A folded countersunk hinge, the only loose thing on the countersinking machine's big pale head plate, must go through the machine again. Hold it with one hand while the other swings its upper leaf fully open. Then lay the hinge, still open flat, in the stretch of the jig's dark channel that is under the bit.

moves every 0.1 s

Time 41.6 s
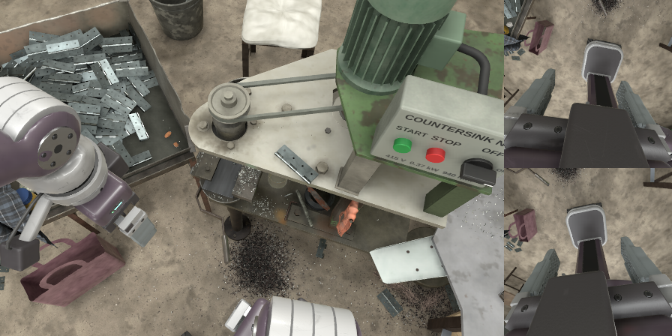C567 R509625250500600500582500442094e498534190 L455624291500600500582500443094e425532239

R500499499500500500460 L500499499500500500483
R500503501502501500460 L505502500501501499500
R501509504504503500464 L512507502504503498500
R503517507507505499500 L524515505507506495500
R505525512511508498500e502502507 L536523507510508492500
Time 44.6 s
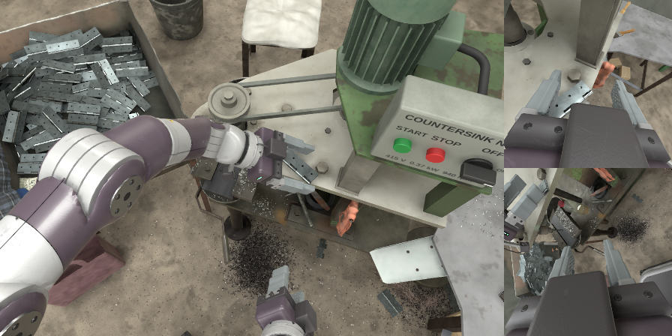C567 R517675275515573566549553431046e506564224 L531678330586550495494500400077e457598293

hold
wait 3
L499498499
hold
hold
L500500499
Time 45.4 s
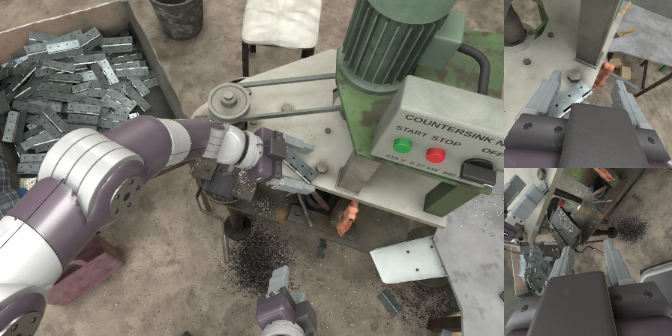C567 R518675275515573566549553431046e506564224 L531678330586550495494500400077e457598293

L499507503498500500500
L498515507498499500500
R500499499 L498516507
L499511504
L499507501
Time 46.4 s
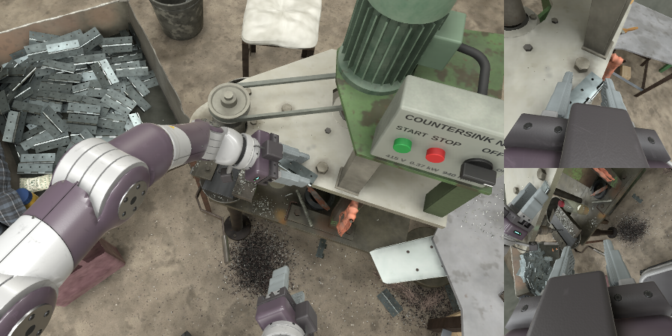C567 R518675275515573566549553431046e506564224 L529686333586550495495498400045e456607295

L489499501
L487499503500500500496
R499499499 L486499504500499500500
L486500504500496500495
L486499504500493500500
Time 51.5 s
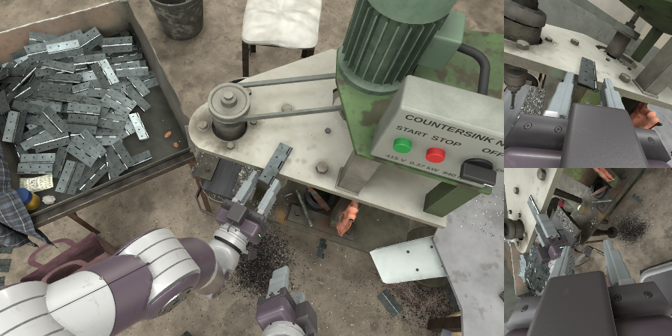C567 R518675275515573566549553431046e506564224 L509688331550500587584474452043e470621270

L504499506
L502499503
hold
hold
L499499500500499500460
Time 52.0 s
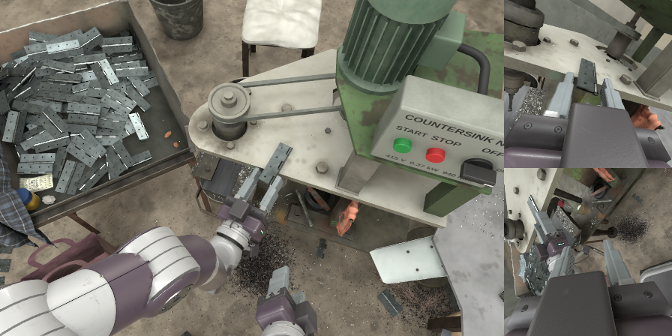C567 R518675275515573566549553431046e506564224 L510688332549500587584474452041e470621271

L499499500500499500460
L500499499500500500469
hold
L500497499
L499493499
L499488498
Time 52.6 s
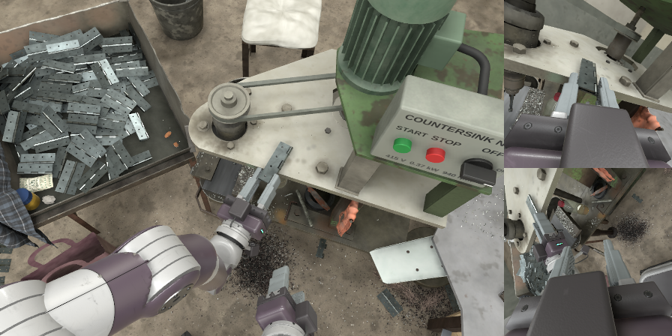C567 R518675275515573566549553431046e506564224 L510687332549501587584474453031e470620271

L498483498501501500500
L493482494503503502500
L485487487504506504500
R496500503500499501500 L478495481506509505500
R491501510498497504500 L473501476507511507500
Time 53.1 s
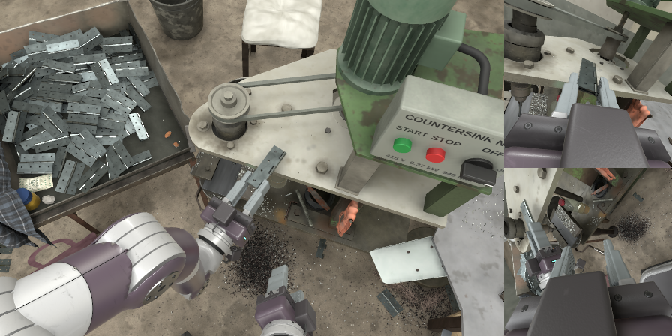C567 R517675276513574566549553431046e506564224 L503681326558499581580483443031e467614273

R483503521496494507500 L470504473508513508500
R474504532494491511500 L469505472508514508500
R468504540493489513500 L469505472508514508500
R467504541492488514500 L470505472508513508500
R467504541492488514500 L474504475507511506500
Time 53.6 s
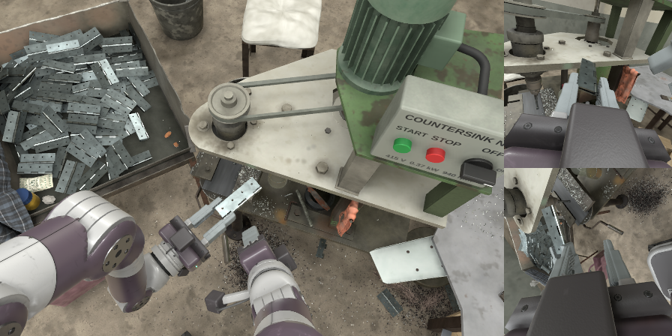C567 R502678295486581557549556433046e505567232 L487684311576500565565504424031e450616281

R468504540492488514500 L481503482505508504500
R473504534493490512500 L489501489503505502500
R481503524495493509500 L496500494
R488501513498495506500 L500499497501501500500
L500499498
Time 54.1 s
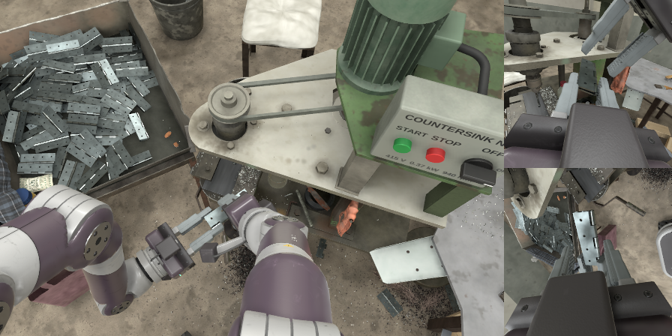C567 R492680309466582546550557435046e505575243 L483685308580500560560508421031e442618284

hold
R499499499500500500500
R500499499
hold
hold
hold
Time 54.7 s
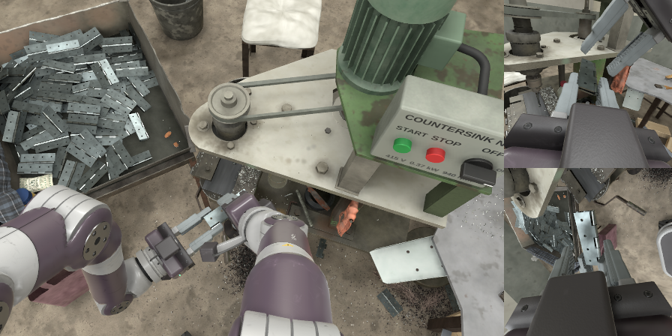C567 R492680309466582546550557435046e505575244 L483685308580500560560508421031e442618284

hold
R500499498
hold
R500499498
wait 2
R499504500
R498509503500501501500
R496512505
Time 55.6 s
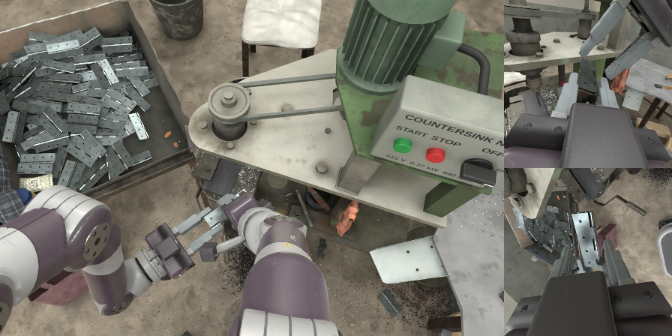C567 R491682310465582546549557434046e505577244 L483685308580500560560508421031e442618284

R496513506501501500500
R496511505
R497507503
R498503501
hold
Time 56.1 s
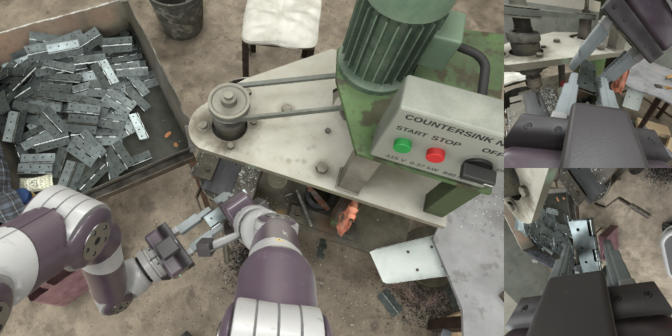C567 R489687313466582546549558434046e504582247 L483685308580500560560508421031e442618284

hold
R501499498500500500460
R500499498500500500460
R500499498500500500463
hold
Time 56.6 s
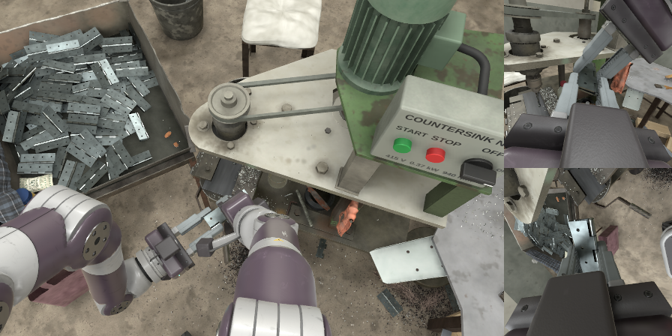C567 R489687313466582546549558434030e504582247 L483685308580500560560508420031e442618284

hold
R500498499504500503500
R500497498508500506500
R500496498511500509500
R500496498513500511500
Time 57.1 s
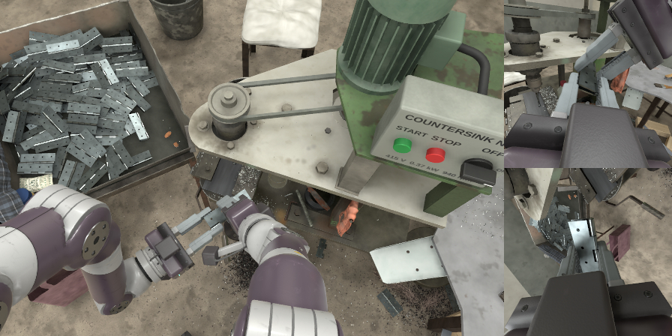C567 R489686313459572556542570442030e507584246 L483685308580500560560509420031e442618284

R500496498515500511500
R500496498515500511500
R500496498515500511500
R501496498515500512500
R501496498515500512500
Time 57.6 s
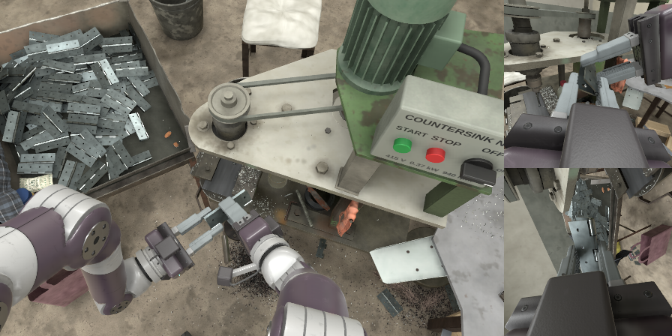C567 R490685312447544573526590465030e513593246 L483685308580501560560509420030e442618284

R501496498515500511500
R501496498515500511500
R501496497515500511500
R501496497515500511500
R501497497514500511500
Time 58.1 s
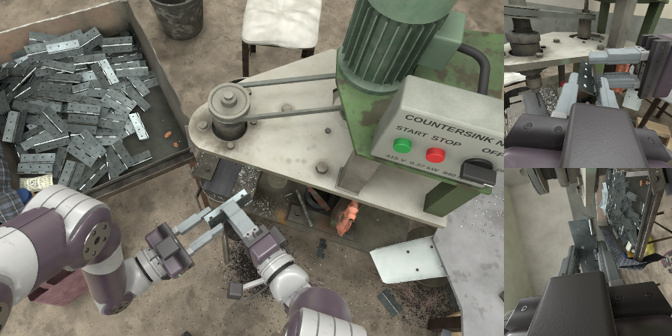C567 R490683311441511580507599491030e518609246 L483685308580500560560509420030e442618284

R501497497512500510500
R501497498510500508500
hold
hold
R500498499
hold
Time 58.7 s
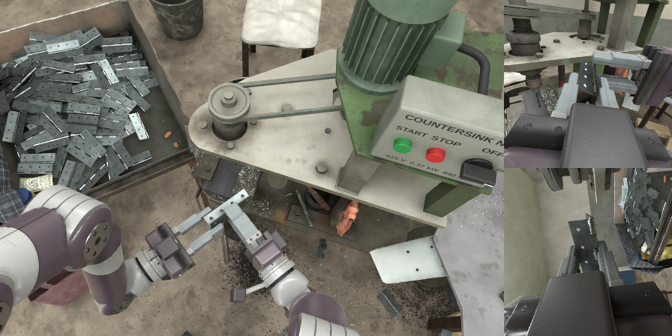C567 R491683311440497580498600503030e519619245 L483685308580500560560508421030e442618284

L500500499500500500512
hold
L500499499
hold
L499498498
L496499496e499501503
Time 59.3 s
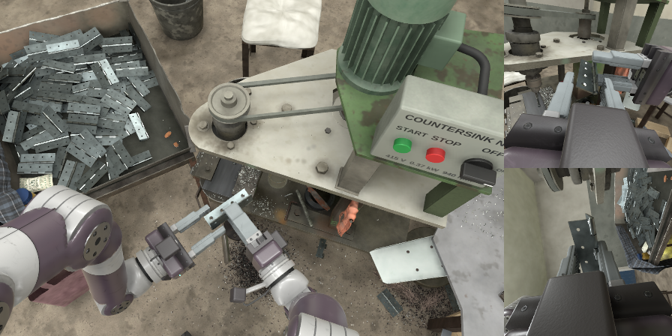C567 R491683311441497580498600503030e519619245 L483685307580500560560508420042e442618284

L493499494e496502504
L488498494
L485497495
L486497498
L490498502503500502471
